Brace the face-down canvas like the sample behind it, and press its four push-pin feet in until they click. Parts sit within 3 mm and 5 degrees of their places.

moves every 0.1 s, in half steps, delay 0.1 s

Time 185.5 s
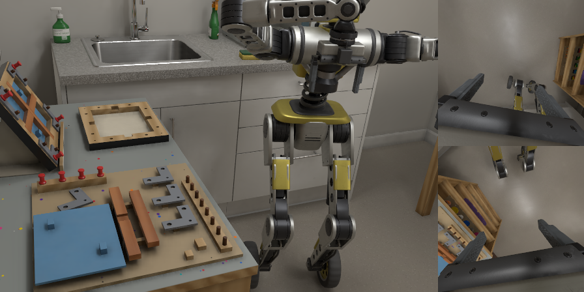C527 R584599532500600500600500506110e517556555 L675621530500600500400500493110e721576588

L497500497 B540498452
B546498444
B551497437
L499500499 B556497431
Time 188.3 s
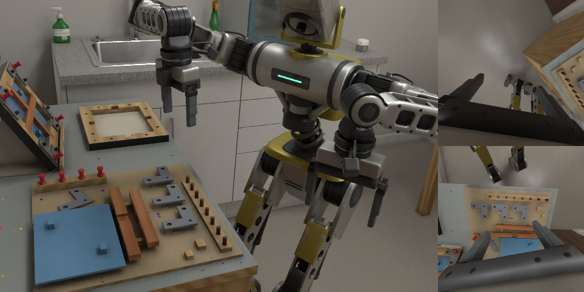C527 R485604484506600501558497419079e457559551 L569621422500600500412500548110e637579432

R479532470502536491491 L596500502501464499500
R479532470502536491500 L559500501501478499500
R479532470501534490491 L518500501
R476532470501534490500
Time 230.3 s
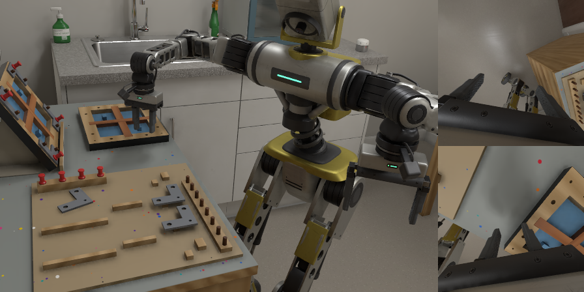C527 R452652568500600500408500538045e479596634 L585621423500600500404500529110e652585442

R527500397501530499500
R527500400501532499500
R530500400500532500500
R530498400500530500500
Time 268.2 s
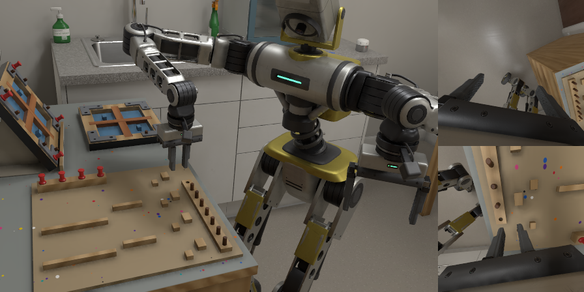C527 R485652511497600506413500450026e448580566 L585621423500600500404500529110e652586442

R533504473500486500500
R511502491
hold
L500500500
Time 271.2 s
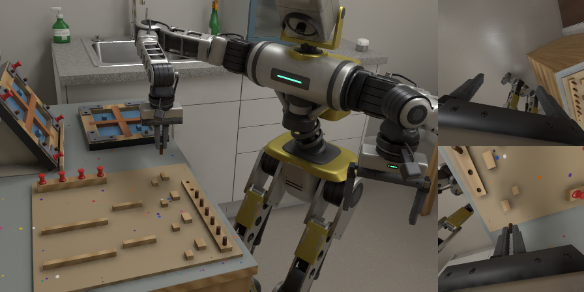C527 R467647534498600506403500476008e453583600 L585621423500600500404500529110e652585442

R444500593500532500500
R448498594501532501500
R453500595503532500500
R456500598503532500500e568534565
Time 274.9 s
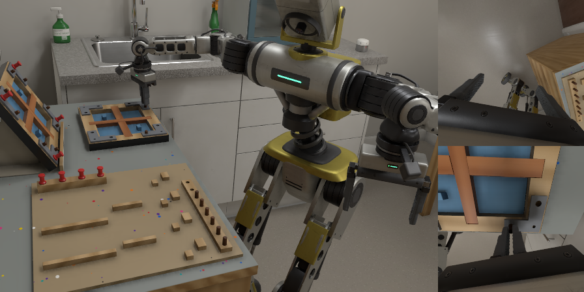C527 R441658643506600504440500580008e510598646 L585621423500600500404500529110e652585442

R499508501
hold
hold
R500502500
R500498500
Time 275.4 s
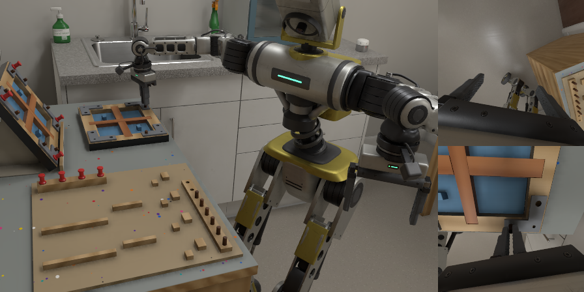C527 R441658643506600504440500580008e509599646 L585621422500600500404500529110e652585442

R500496497
R498498496
R500502497
R500506497
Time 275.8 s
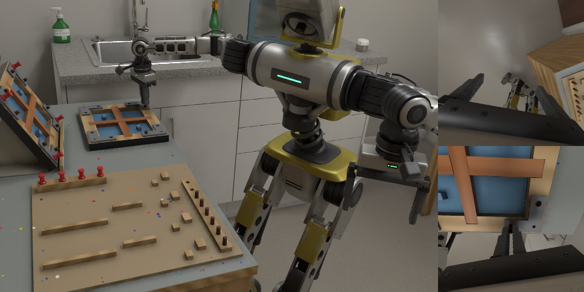C527 R441658642506600504440500580008e510599646 L585621423500600500404500529110e652585442

R500508497500500500500
hold
hold
R500502500
R500498500
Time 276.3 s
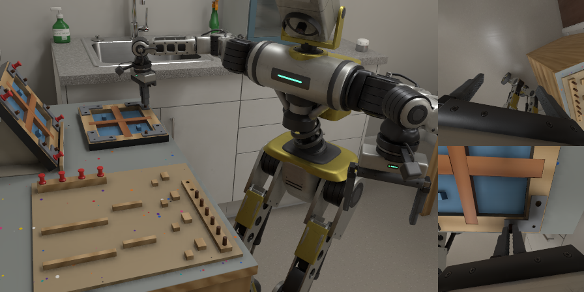C527 R441658642505600505440499580008e510599646 L585621422500600500404500529110e652585442

R501498499
R504498498
R504502498
R503506500
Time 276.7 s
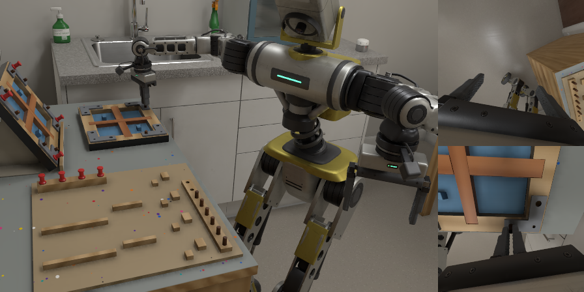C527 R441658642505600504440500580008e510599646 L585621423500600500404500529110e652585442

R501508501
hold
hold
R500502500
R500498500
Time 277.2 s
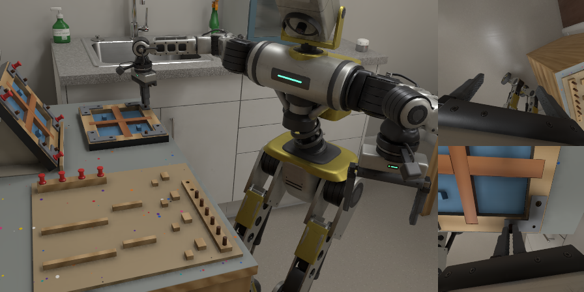C527 R441658642505600504440500580008e510599646 L585621422500600500404500529110e652585442

R500498503
R500498506
R500502506
R500506503
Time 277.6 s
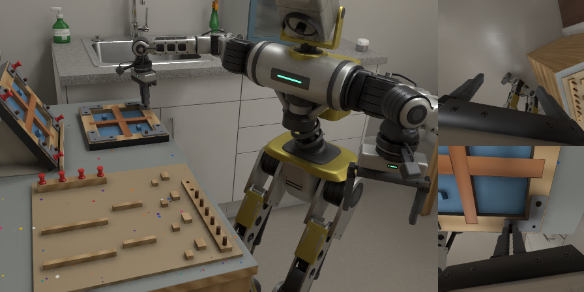C527 R441658643506600504440500580008e510598646 L585621423500600500404500529110e652585442

R501508501
Re503506500
hold
hold
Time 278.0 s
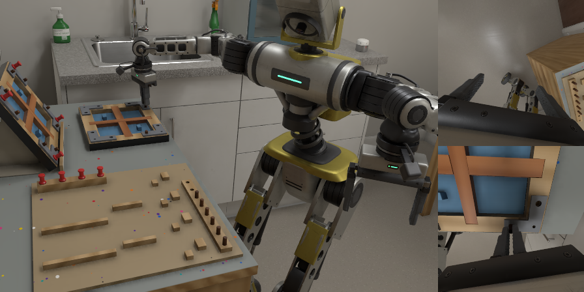C527 R441658643505600504440500580008e510599646 L585621422500600500404500529110e652585442

R501508501
R501510501
hold
hold
R501508501501500499510
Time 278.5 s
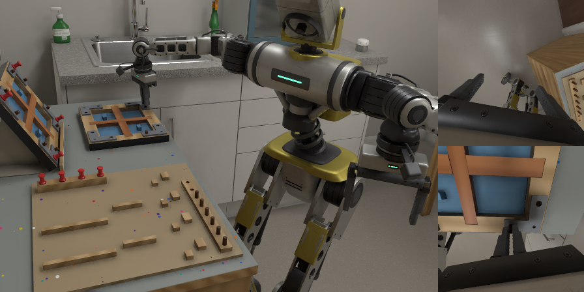C527 R441658643505600504440500580008e510599646 L585621422500600500404500529110e652585442

R501508501501500499509
hold
hold
R500496500499500501500
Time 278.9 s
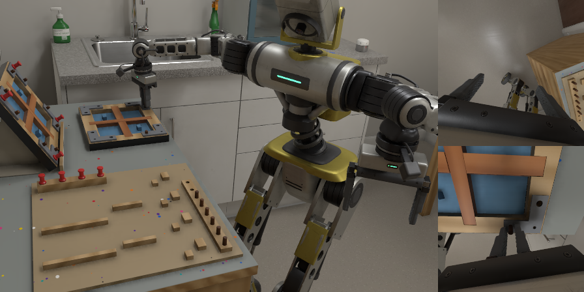C527 R442659643506600505440500580017e510599646 L585621423500600500404500529110e652585442

R499482499497500503500
R497470497495500506500
R497478497493500507500
R499490499496500507500
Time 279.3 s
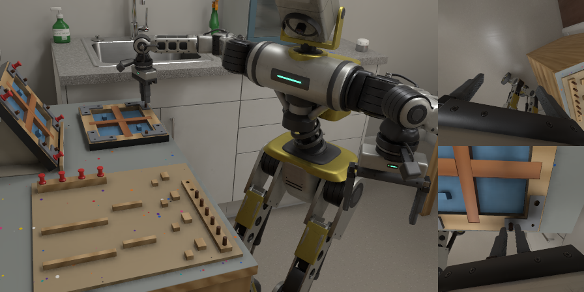C527 R441655643502600502440500580017e511598647 L585621422500600500404500529110e652585442

R500498500
R500500500499500501500
Re501508499
R500500500500500500483
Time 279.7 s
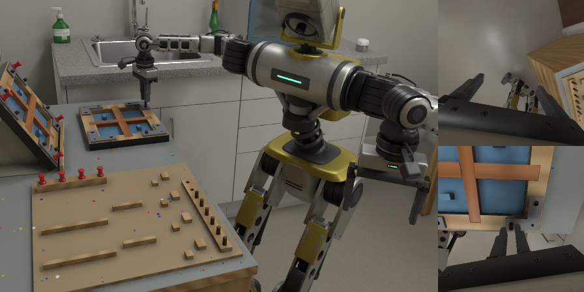C527 R441654643500600500440500580017e513599647 L585621422500600500404500529110e652585442

hold
hold
hold
R500504500
R500512500
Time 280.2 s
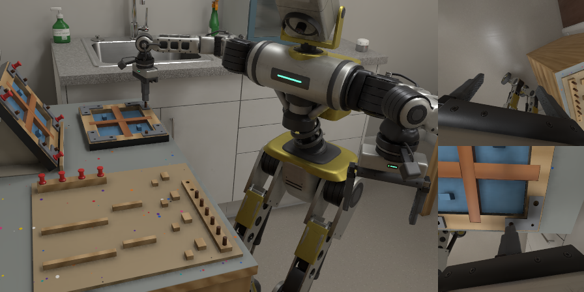C527 R441654643500600500440500580000e513600647 L585621423500600500404500529110e652585442

R500516500
R500518500
R501530501
R504546501
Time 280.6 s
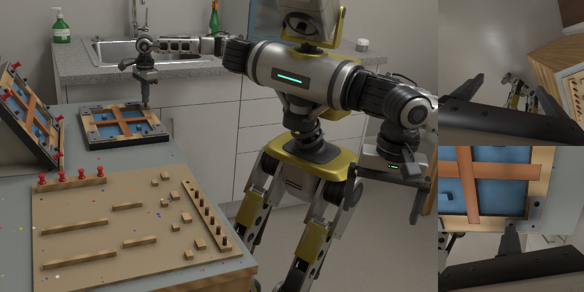C527 R441656642499600500440499580000e513600647 L585621422500600500404500529110e652585442

R506548503
hold
hold
R504536504498500496500
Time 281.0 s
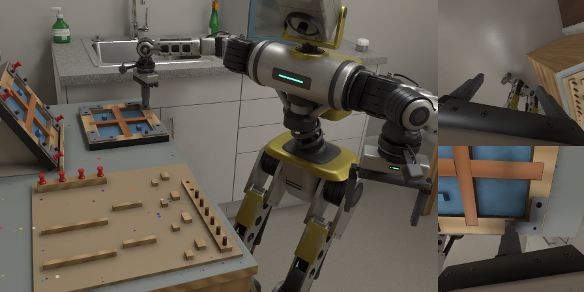C527 R441659642498600501440498580000e513600647 L586622422500600500404500529110e652585442

Re504514498
hold
hold
R503514503
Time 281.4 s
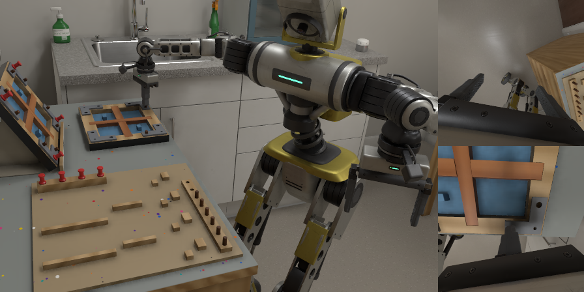C527 R441659642498600501440498580000e513601647 L586622422500600500404500529110e652585442

R500492497498500496510
R499470469500492497508e494494500
R499456434501484499510e487492499
R498470408501480499500e476494497
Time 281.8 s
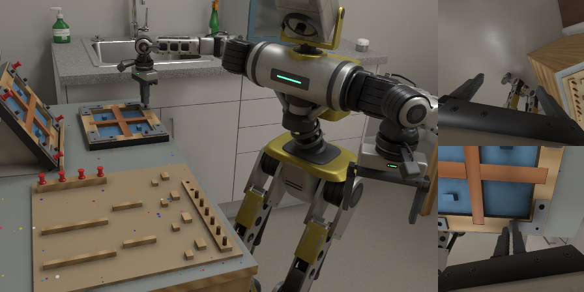C527 R441654638500600500437500577008e513600647 L585621423500600500404500529110e652586442

R499492395501478499506e469492496
R502500392501476499500e459496492
R506500391503476497503e454496490
R507500389501476499500e447492486
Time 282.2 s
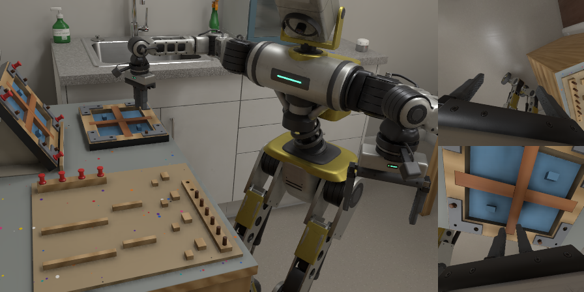C527 R441652615501600502424499565025e506599646 L585621423500600500404500529110e652585442

R510500392500476497500e443492482
R514500393500474497500e437492477
R517500393501474499500e432488473
R523500393501476499500e428488466 Le501496501
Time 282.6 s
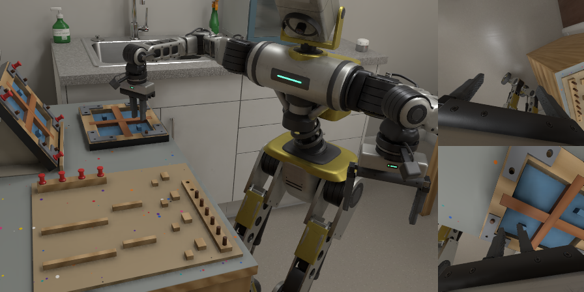C527 R443652591502600504413500549025e493597642 L585621423500600500404500529110e652585442

R526500393501476499500e426486459
R529500396501474499500
R533502397501474499500
R539500399503474500500
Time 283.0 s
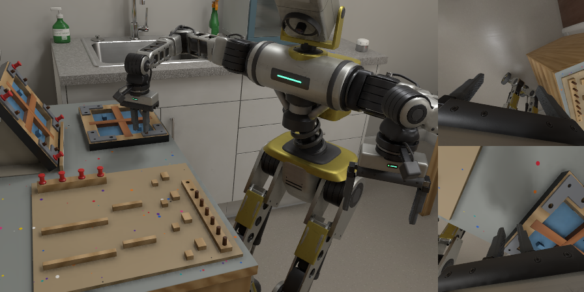C527 R449652567502600506405500532025e476593632 L585621423500600500404500529110e652585442

R543500401503474500500
R546500401501474499500
R550500402501474499500
R553500405501476499500e446476387
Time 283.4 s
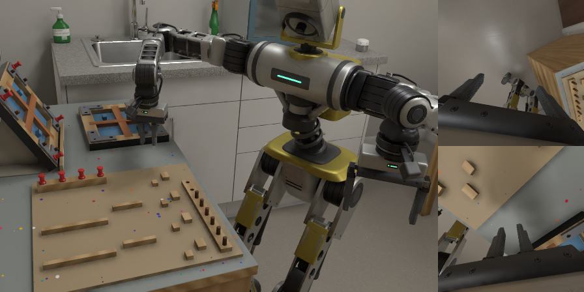C527 R459652545501600509401500512025e460588614 L585621423500600500404500529110e652585442

R556500407501476499500
R559498410501474501500
R563500411501474501500
R565500413501476499500
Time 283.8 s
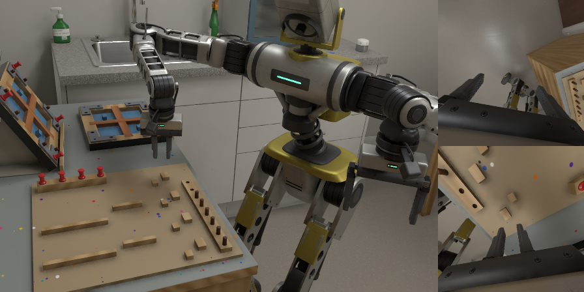C527 R472652524498599511400499492025e449583588 L585621423500600500404500529110e652585442

R569500414501476499500
R572500417503476500500e512490375
R572500422503476500500e524492380
R565504430500478500500e529500398
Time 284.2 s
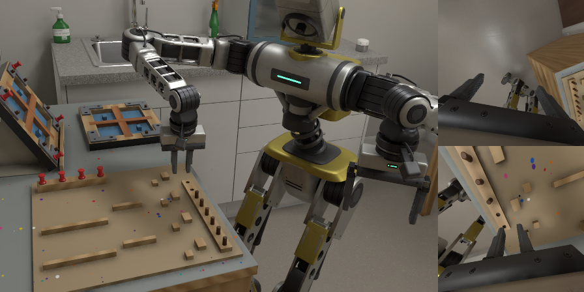C527 R487652506497599513403500474025e449582560 L585621422500600500404500529110e652585442

R554508441500482500500
R531506466500490500500
R510502490
hold
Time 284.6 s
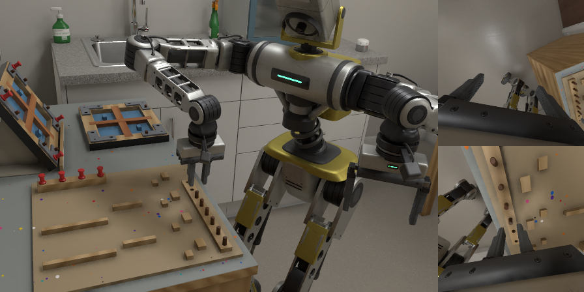C527 R497653495495599514407500464025e455582542 L585621422500600500404500529110e652585442

hold
R499518501
R499536501
R500540500
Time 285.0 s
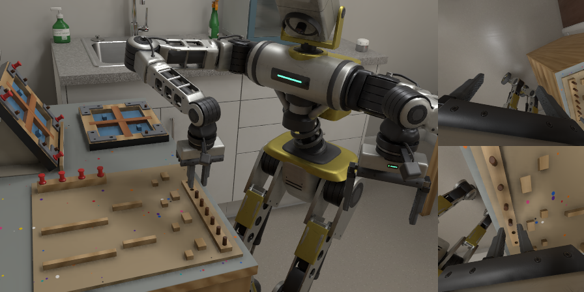C527 R497656496495599513407500464025e455583542 L585621423500600500404500529110e652585442

R500532500
R500518500
hold
hold
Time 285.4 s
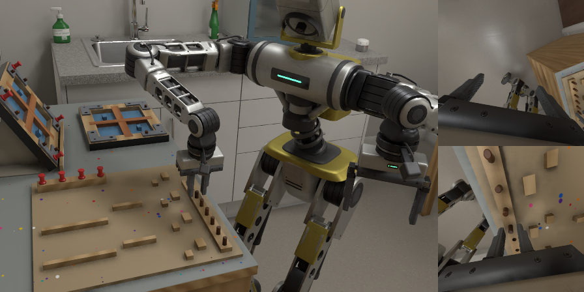C527 R497661496495599513407500464025e455587541 L585621423500600500404500529110e652585442

R500498500500498500475
hold
R500500500
hold
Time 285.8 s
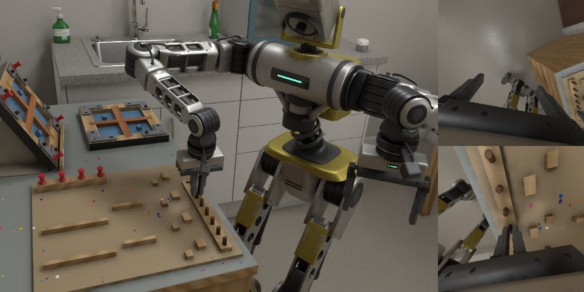C527 R497661496495599513407500464008e455587541 L585621423500600500404500529110e652585442

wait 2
R500486500
R497466503
R486440512
R473428527
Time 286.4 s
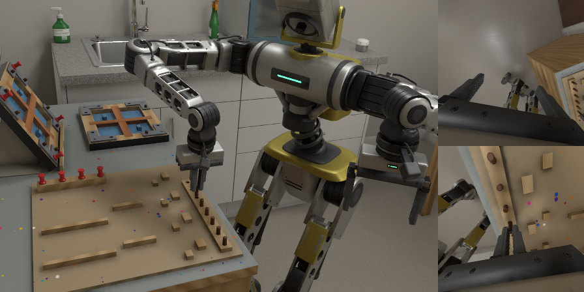C527 R496656496495599513407500463008e455585542 L585621422500600500404500529110e652585442

R450448549
R430480566
R425498575e479496606
R425500578
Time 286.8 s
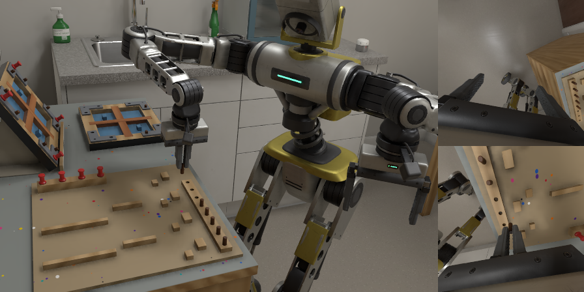C527 R484647508495599513407500464008e450580558 L585621423500600500404500529110e652585442

R427500579
R428502581
R430500582
R434500583
